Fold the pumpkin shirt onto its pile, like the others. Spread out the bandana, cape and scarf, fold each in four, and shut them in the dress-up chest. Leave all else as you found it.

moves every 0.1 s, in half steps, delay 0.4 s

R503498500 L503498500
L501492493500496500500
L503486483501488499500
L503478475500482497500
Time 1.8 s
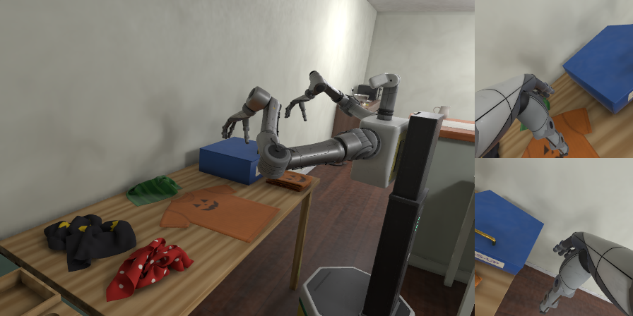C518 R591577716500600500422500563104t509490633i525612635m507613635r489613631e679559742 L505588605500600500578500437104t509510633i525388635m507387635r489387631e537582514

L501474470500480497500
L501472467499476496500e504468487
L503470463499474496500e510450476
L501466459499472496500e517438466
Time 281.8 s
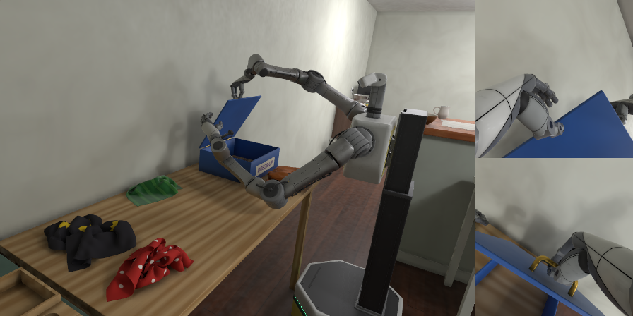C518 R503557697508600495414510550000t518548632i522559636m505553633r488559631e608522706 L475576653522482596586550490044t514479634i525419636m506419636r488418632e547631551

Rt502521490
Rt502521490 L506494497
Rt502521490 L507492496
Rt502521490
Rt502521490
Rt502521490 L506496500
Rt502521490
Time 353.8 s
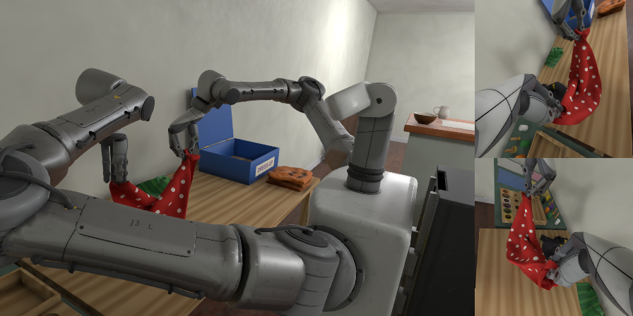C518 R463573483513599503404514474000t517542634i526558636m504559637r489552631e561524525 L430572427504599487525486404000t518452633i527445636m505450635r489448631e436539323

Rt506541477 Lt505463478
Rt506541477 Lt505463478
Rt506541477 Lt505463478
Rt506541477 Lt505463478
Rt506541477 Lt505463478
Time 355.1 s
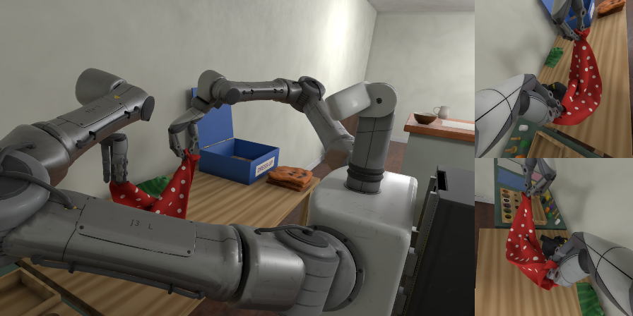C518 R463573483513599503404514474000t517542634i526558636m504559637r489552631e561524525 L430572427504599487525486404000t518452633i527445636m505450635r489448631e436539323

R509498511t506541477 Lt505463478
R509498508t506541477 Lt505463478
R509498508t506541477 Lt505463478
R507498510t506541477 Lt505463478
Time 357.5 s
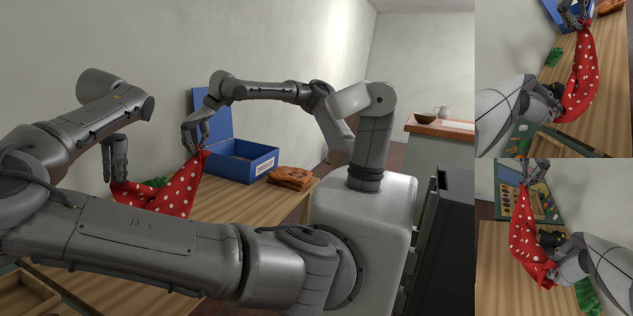C518 R470573497513599503404514474000t517542634i526558636m504559637r489552631e572526528 L430572427504599487525486404000t518452633i527445636m505450635r489448631e436539323

R509498508t506541477 Lt505463478
R507498510t506541477 Lt505463478
R507498510t506541477 Lt505463478
R509498508t506541477 Lt505463478
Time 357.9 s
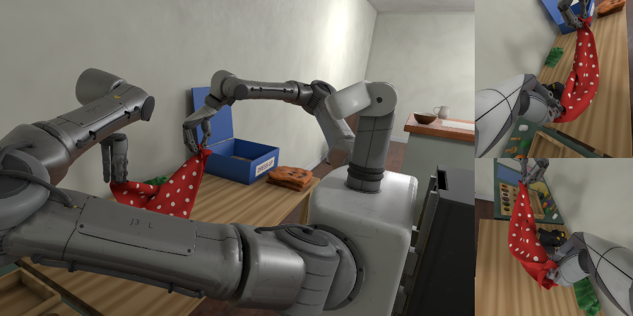C518 R471572499513599503404514474000t517542634i526558636m504559637r489552631e573527529 L430572427504599487525486404000t518452633i527445636m505450635r489448631e436539323

R509498508t506541477 Lt505463478
R509498508t506541477 Lt505463478
R507498510t506541477 Lt505463478
R507498510t506541477 Lt505463478
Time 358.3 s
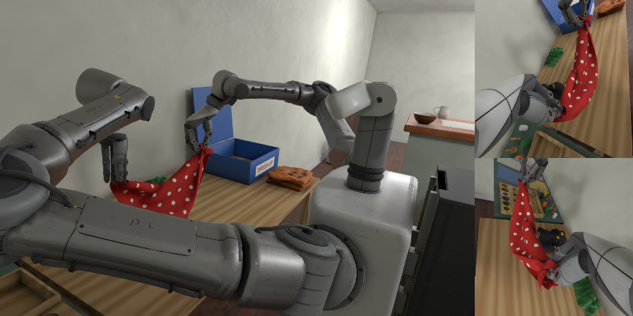C518 R472572501513599503404514474000t517542634i526558636m504559637r489552631e575527529 L430572427504599487525486404000t518452633i527445636m505450635r489448631e436539323

R507498507t506541477 Lt505463478
R507496507t506541477 Lt505463478
R509496508t506541477 Lt505463478
R509498508t506541477 Lt505463478
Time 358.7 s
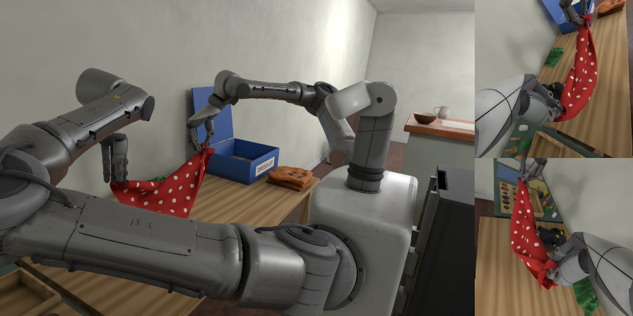C518 R474572503513599503404514474000t517542634i526558636m504559637r489552631e576528530 L430572427504599487525486404000t518452633i527445636m505450635r489448631e436539323

R507498510t506541477 Lt505463478
R507498510t506541477 Lt505463478
R507498507t506541477 Lt505463478
R507498507t506541477 Lt505463478
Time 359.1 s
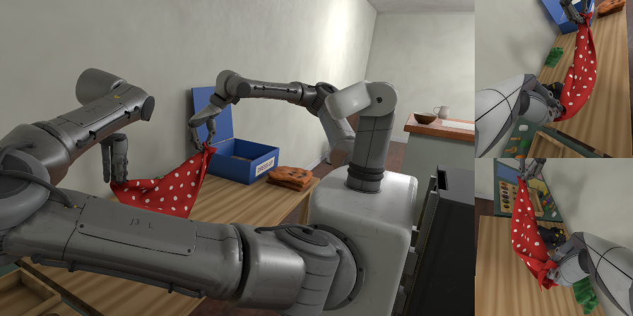C518 R475572505513599503404514474000t517542634i526558636m504559637r489552631e578528530 L430572427504599487525486404000t518452633i527445636m505450635r489448631e436539323

R509498508t506541477 Lt505463478
R507498507t506541477 Lt505463478
Rt506541477 Lt505463478
Rt506541477 Lt505463478
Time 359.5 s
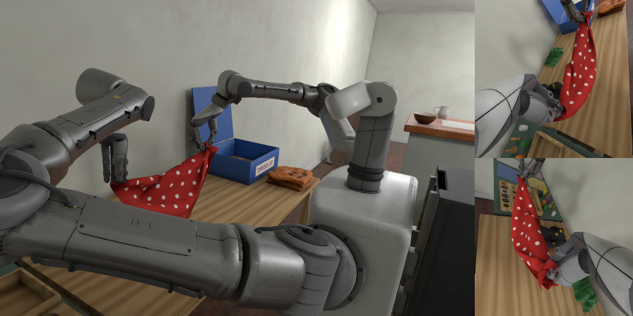C518 R476572508513599503404514474000t517542634i526558636m504559637r489552631e579529530 L430572427504599487525486404000t518452633i527445636m505450635r489448631e436539323

Rt506541477 Lt505463478
Rt506541477 Lt505463478
Rt506541477 Lt505463478
Rt506541477 Lt505463478
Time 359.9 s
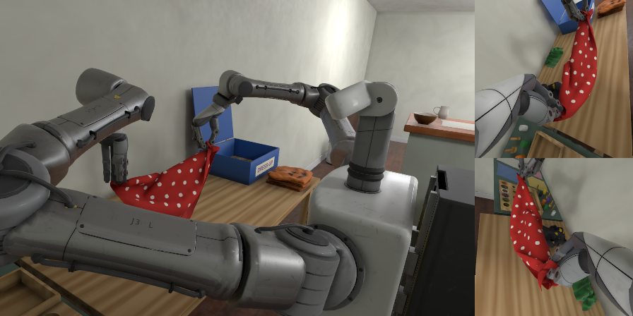C518 R477572509513599503404514474000t517542634i526558636m504559637r489552631e580529531 L430572427504599487525486404000t518452633i527445636m505450635r489448631e436539323

Rt506541477 Lt505463478
Rt506541477 Lt505463478
Rt506541477 Lt505463478 B500495500
Rt506541477 Lt505463478 B500486500
Rt506541477 Lt505463478 B500474501
Rt506541477 Lt505463478 B500462502
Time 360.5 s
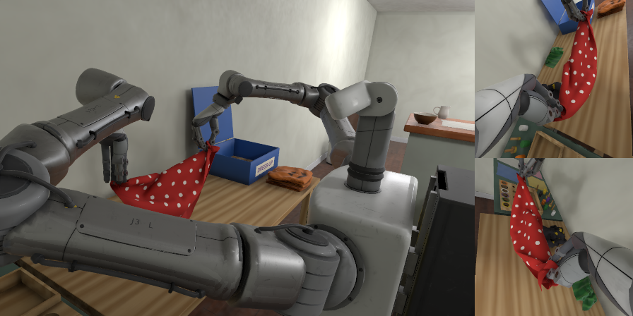C518 R477572509513599503404514474000t517542634i526558636m504559637r489552631e580529531 L430572427504599487525486404000t518452633i527445636m505450635r489448631e436539323

Rt506541477 Lt505463478i490527486 B501451502
Rt506541477 Lt505463478 B501444502
Rt506541477 Lt505463478 B501438502
Rt506541477 Lt505462477 B500434502
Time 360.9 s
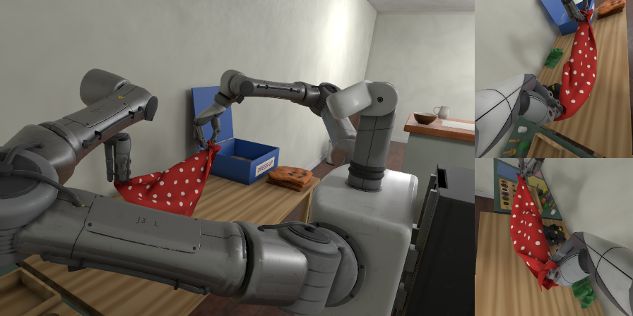C518 R479572513514599504404514474000t517542634i526558636m504559637r489552631e583529535 L432572430504599487525486404000t518452633i527445636m505450635r489448631e438539327

Rt506541477 Lt505462477 B500432502
Rt506541477 Lt505462477 B501433502
Rt506541477 Lt505462477 B501437502
Rt506541477 Lt505462477 B500442502
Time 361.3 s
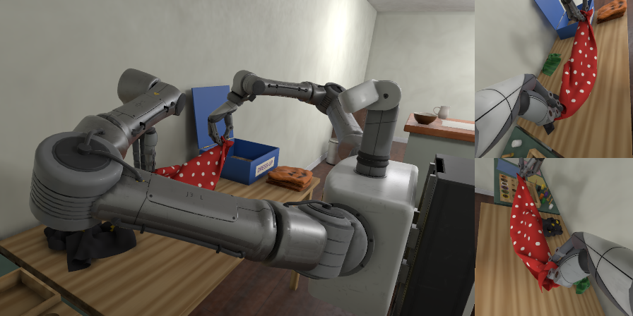C518 R490572533514599503405514474000t517542634i526558636m504559637r489552631e593529555 L444572450504599487526486404000t518452633i527445636m505450635r489448631e450539346

Rt506541477 Lt505462477 B500450501
Rt506541477 Lt505462477 B500459501
Rt506541477 Lt505462477 B500470501
Rt506541477 Lt505462477 B500483500
